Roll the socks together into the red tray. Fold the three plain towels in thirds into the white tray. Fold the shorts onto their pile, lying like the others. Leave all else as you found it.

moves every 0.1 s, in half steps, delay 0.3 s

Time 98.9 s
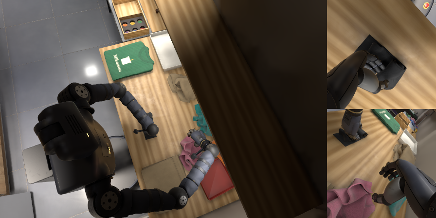C571 R573803299500600500453500588055t515512624i521581625m504582625r488582622l472584609e538737222 L501829332487559580491419558031t515476624i522431625m504431625r488430622l472429609e456764365

L502490493489500499500t500503500i500497500m500497500r500497500l500497500
L500488494486500499500
L499488496487500498500t500502500i500499500
L499492496490500498500m500499500l500499500
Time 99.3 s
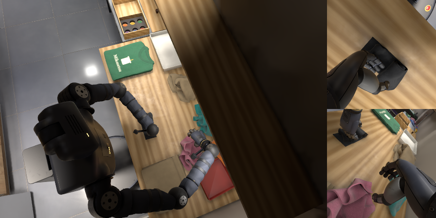C571 R573803299500600500453500588055t515512624i521581625m504582625r488582622l472584609e538737222 L502827330488562578490422561038t515480624i521426625m504427625r488426622l472424609e456764365

L500496497493500501500
L500498500497500500500
hold
hold
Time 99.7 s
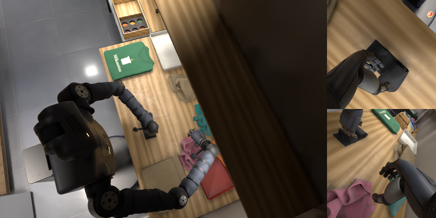C571 R573803299500600500453500588055t515512624i521581625m504582625r488582622l472584609e538737222 L502825329489569572490427568042t515482624i521425626m504425625r488424622l472422609e454763367

hold
L500496500494500500500
L500492500489498499500i500499500r500499500
L498488504485496498500
L498484507479494497500t500501500m500499500l500499500
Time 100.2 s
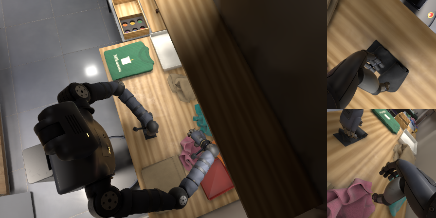C571 R573803299500600500453500588055t515512624i521581625m504582625r488582622l472584609e538737222 L502825329489569571489428568042t515482624i521425626m504425625r488424622l472422609e454763368

L499482508473494497500
L498484510471494494500
L498486513471494494500
L499488514471494494500
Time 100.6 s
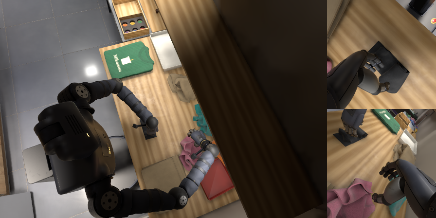C571 R573803299500600500453500588055t515512624i521581625m504582625r488582622l472584609e538737222 L502824329489575565487434574042t515482624i521424626m504424625r487424622l472422609e450762372

L499492514471494494500
L498496515471494494500
L496498517471494494500
L497498518472494492500
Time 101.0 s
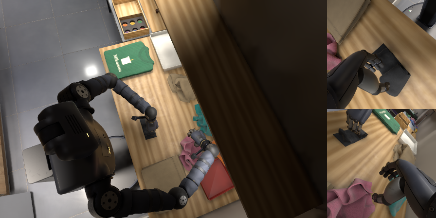C571 R573803299500600500453500588055t515512624i521581625m504582625r488582622l472584609e538737222 L501820331490589544480455587043t515482624i521424626m504424625r487424622l472421609e442760379

L496500520472496492500
L496500522471496494500
L497500524471494494500
L497500524471494491500
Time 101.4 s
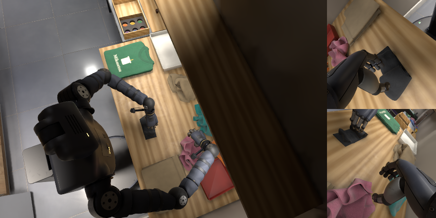C571 R573803299500600500453500588055t515512624i521581625m504582625r488582622l472584609e538737222 L501820334494597523474476594043t515482624i521424626m504424625r487424622l472421609e433758384

L495502525474496491500
L496502522478496493500
L497502518482496495500
L498502513488498495500
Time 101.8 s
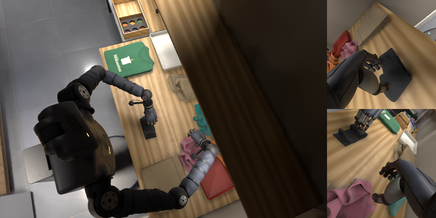C571 R573803299500600500453500588055t515512624i521581625m504582625r488582622l472584609e538737222 L500820338499600501470498595043t515482624i521424626m504424625r487424622l472421609e425755387

L500502506
hold
L500498500
hold
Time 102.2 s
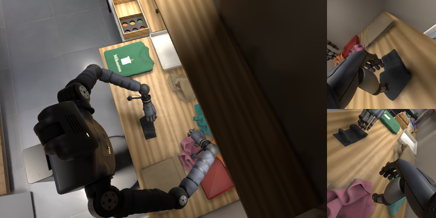C571 R573803299500600500453500588055t515512624i521581625m504582625r488582622l472584609e538737222 L500820341504599488468513594044t515482624i521424626m504424625r487424622l472421609e420755388

L500500500
hold
L498502501500498500500
L494506505500492500500
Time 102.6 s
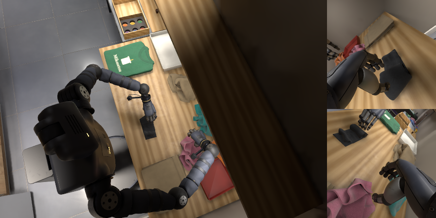C571 R573803299500600500453500588055t515512624i521581625m504582625r488582622l472584609e538737222 L500820341505599487468514594044t515482624i521424626m504424625r487424622l472421609e419755388

L488512511498486501500
L483518514498480501500
L480524517500478500500
L482528516502480499500
L488532511500486500500t500499500m500501500l500501500
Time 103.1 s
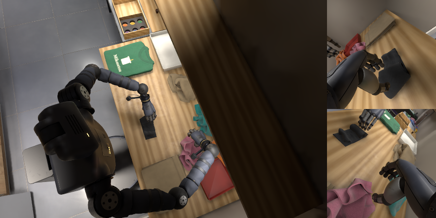C571 R573803299500600500453500588055t515512624i521581625m504582625r488582622l472584609e538737222 L499822342505599487463514592044t515482624i521424626m504424625r487424622l472421609e417754388

L494534505499492498500e495506494
L498534501495498497500t500496500i500502500r500506500l500506500
L500534503493500495500t501488498i500507499m500503499l500506500
L498530501490500495500t500495500i500503500m500502500r500505500
